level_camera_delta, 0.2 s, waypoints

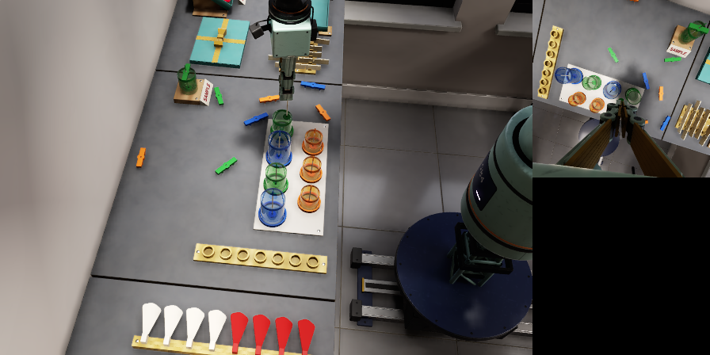R 53 931 871, 0 100 -2, -7 2 100, 1. Base. Camera 1979, 0 84 55, 100 0 0

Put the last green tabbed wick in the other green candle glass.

R492547548502500500499 B500500500
